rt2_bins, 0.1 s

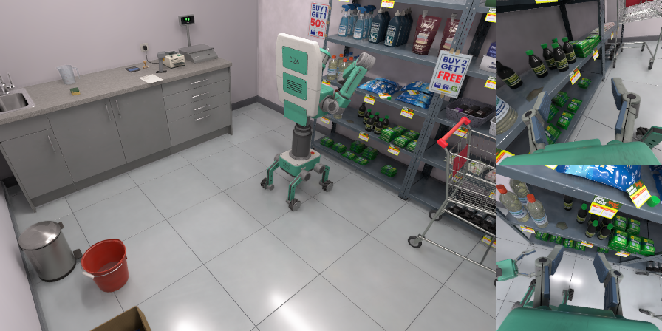R 429 -101 918, 70 6 -71, 9 -100 0, 52. L 424 57 631, 57 -79 -22, -81 -59 0, 94. Base. Camera -1805 -1626 1955, 49 65 -57, 80 -60 0

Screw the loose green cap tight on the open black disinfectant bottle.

0 128 128 128 128 128 128 141 128 128 128 128 128 128 48 139 108 130
